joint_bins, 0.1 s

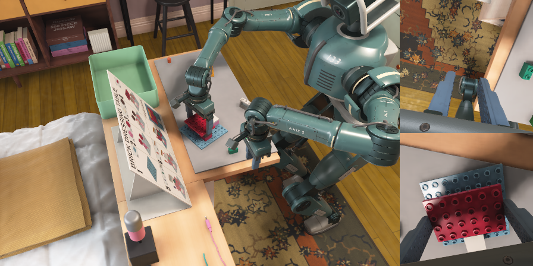R joints 102 4 -104 59 -73 85 -152, 552 -7 65, 0 0 -100, 41 -91 0, 94. L joints 123 48 -117 101 111 -85 49, 459 243 119, 0 0 -100, 4 -100 0, 31. Torso joints 258. Base. Camera 789 861 1028, -17 -64 -75, -96 29 -3

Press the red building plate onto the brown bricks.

128 128 128 128 128 128 128 254 128 128 128 128 128 128 128 72 128 128 128 128
